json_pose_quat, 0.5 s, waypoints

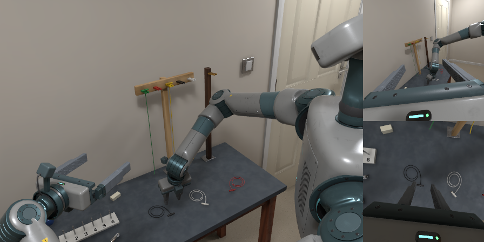R 581 -308 97, 22 -27 -94, -76 -65 1, 50. L 638 46 548, -12 -98 -16, -99 12 1, 128. Camera 257 592 1003, 24 -85 -48, -97 -25 -5
{"right": {"position": [0.581, -0.308, 0.097], "rotation": [0.077, 0.895, -0.408, 0.160], "gripper": 0.050}, "left": {"position": [0.638, 0.046, 0.548], "rotation": [0.485, 0.508, -0.569, 0.427], "gripper": 0.128}}

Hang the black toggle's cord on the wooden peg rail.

{"right": {"position": [0.579, -0.292, 0.062], "rotation": [0.075, 0.896, -0.408, 0.161]}, "left": {"position": [0.637, 0.046, 0.548], "rotation": [0.485, 0.508, -0.569, 0.428]}}
